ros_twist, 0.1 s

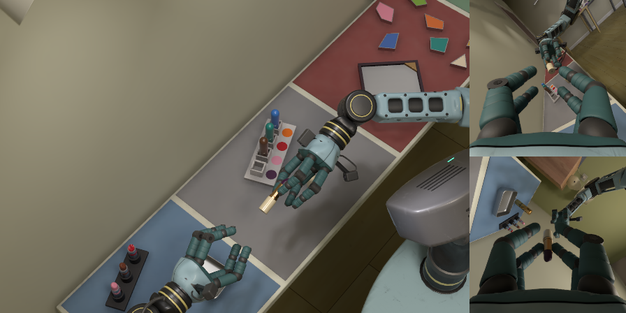R 390 -46 988, -2 97 -25, -60 19 78, 21, tips 19 -19 131, 19 19 131, -19 13 130, -19 -13 130. L 395 105 1009, 0 -100 0, -70 0 -71, 32, tips 19 24 131, 19 -24 131, -19 -24 130, -19 24 131. Base. Camera -62 527 2288, 38 -37 -85, -74 -67 -4

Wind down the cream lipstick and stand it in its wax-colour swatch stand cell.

right_twist: {linear: {x: 0.010, y: -0.012, z: -0.006}, angular: {x: 0.45, y: -0.25, z: 0.04}}
right_gripper: {position: 0.021}
right_thumb: {thumb_x: 0.000, thumb_y: 0.000, thumb_z: 0.000}
right_index: {index_x: 0.000, index_y: 0.000, index_z: 0.000}
right_middle: {middle_x: 0.000, middle_y: 0.000, middle_z: 0.000}
right_ring: {ring_x: 0.000, ring_y: 0.000, ring_z: 0.000}
left_twist: {linear: {x: -0.001, y: -0.226, z: -0.002}, angular: {x: 0.00, y: 0.00, z: 0.00}}
left_gripper: {position: 0.032}
left_thumb: {thumb_x: 0.000, thumb_y: 0.000, thumb_z: 0.000}
left_index: {index_x: 0.000, index_y: 0.000, index_z: 0.000}
left_middle: {middle_x: 0.000, middle_y: 0.000, middle_z: 0.000}
left_ring: {ring_x: 0.000, ring_y: 0.000, ring_z: 0.000}
cmd_vel: {linear: {x: 0.000, y: 0.000}, angular: {z: 0.00}}
